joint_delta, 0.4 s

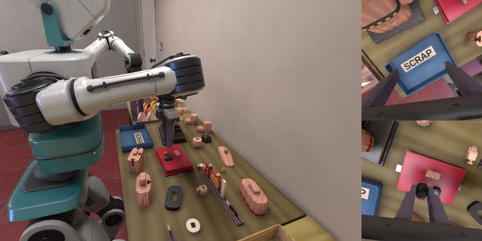R joints 101 9 -107 99 -82 73 76, 391 12 91, 0 0 -100, 18 -98 0, 26. L joints 130 57 -125 139 -76 75 51, 297 218 157, 0 0 -100, -39 -92 0, 110. Torso joints 337. Base. Camera 199 -684 518, 31 86 -41, 94 -33 1

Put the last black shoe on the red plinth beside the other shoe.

R485491472516475469621474 L501500500500500500500500 B500500500
